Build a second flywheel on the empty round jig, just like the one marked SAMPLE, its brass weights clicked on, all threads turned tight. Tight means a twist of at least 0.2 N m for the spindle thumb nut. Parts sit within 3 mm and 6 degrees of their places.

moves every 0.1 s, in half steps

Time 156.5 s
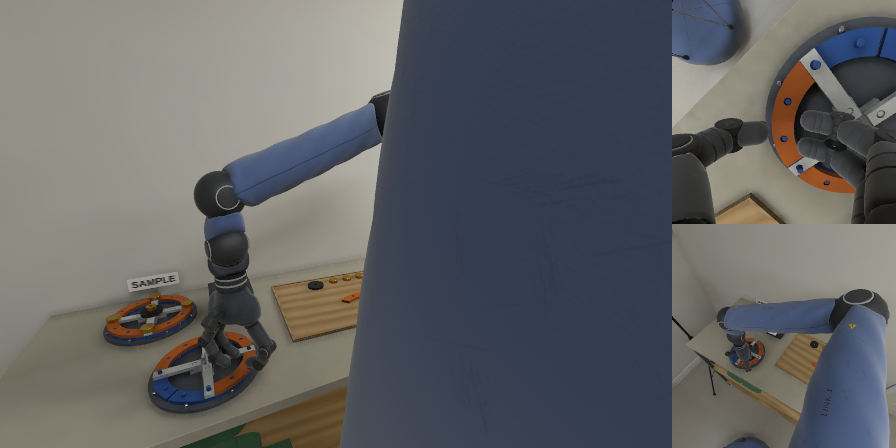C516 R449614384500600500405500531029t500473659i515525661m485525661e533487437

R544448554500460500500e559444525
R565466580500446500500e584452534
R574482596500436500500e601462540
R580496599498430499500e598470532
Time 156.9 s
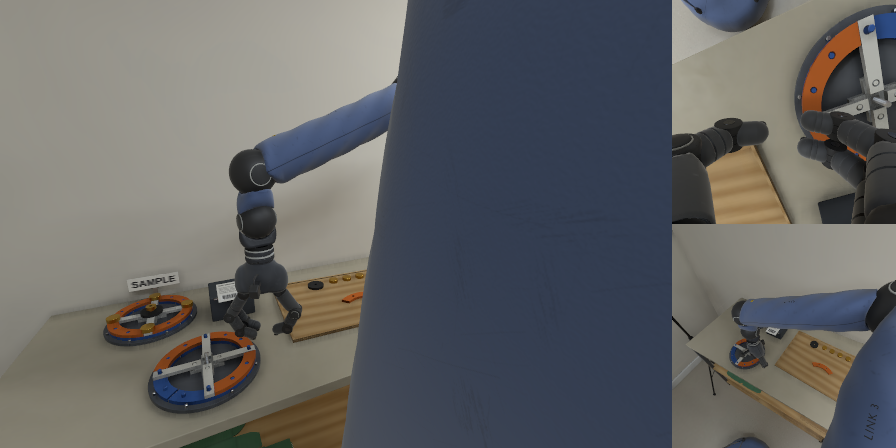C516 R462606400500600500400500494030t500473659i515525661m485525660e550476444

R576496597498426499500
R574498594501424498500
R573494591501422498500e583472518
R572498588500422500500e577474512
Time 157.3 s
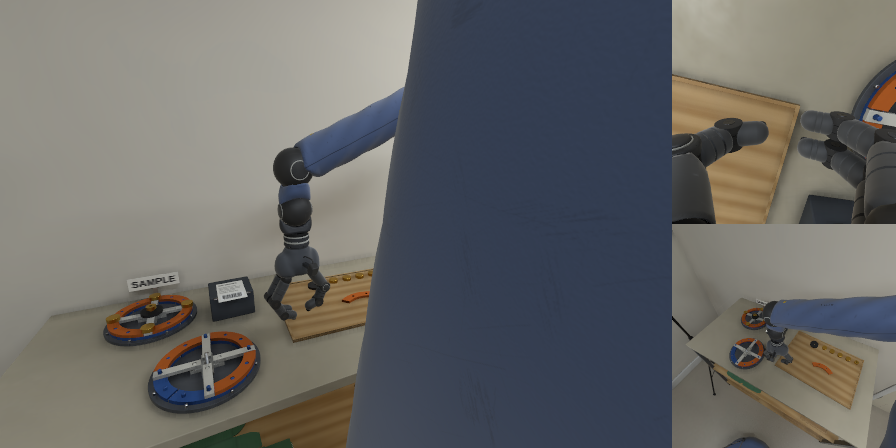C516 R478606421500600499419500441030t500473659i515525661m485525660e569470448

R571498590500424500500e576474510
R571498590502424501500e573478506
R574498589502424501500e572476503
R574496592500424500500e567478501
